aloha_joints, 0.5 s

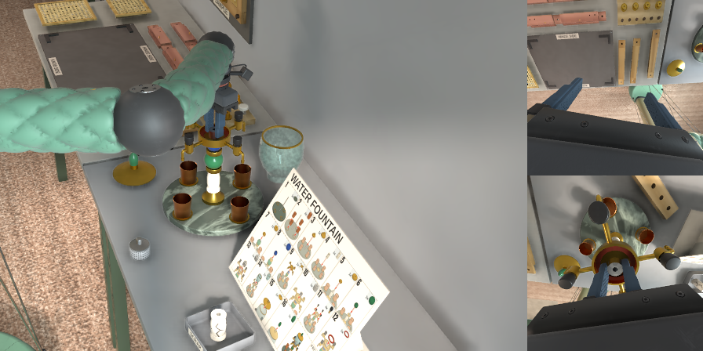R joints 100 20 -105 100 -83 77 -141, 733 79 233, 0 0 -100, 63 -78 0, 25. L joints -30 87 58 115 100 -116 25, 518 636 478, 0 0 -100, 0 -100 0, 110. Torso joints 720. Base. Camera 631 -1426 1185, 12 80 -58, 99 -11 5
[-0.518, 1.521, 1.011, 2.001, 1.741, -2.030, 0.433, 1.00, 1.748, 0.352, -1.830, 1.745, -1.443, 1.344, -2.462, 0.23, 0.720, 0.000, 0.000, 0.000]

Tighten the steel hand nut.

[-0.519, 1.522, 1.009, 2.000, 1.740, -2.029, 0.432, 1.00, 1.791, 0.339, -1.885, 1.742, -1.405, 1.298, -1.348, 0.00, 0.720, 0.000, 0.000, 0.000]
